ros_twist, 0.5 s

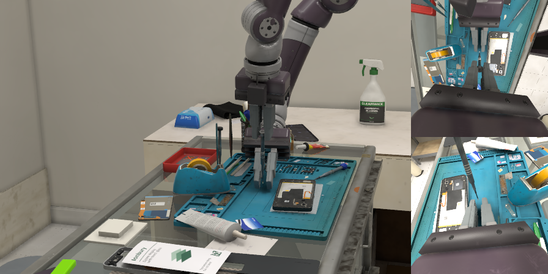R 464 120 26, -11 80 -59, 99 13 0, 14. L 452 164 142, 7 -22 -97, -100 2 -8, 14. Base. Camera 121 1414 486, 33 -91 -26, -94 -33 -3

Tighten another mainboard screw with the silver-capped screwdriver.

right_twist: {linear: {x: -0.069, y: -0.075, z: 0.055}, angular: {x: -0.34, y: -0.05, z: -0.01}}
right_gripper: {position: 0.053}
left_twist: {linear: {x: -0.010, y: 0.017, z: 0.017}, angular: {x: 0.05, y: 0.09, z: 0.37}}
left_gripper: {position: 0.000}
cmd_vel: {linear: {x: 0.000, y: 0.000}, angular: {z: 0.000}}
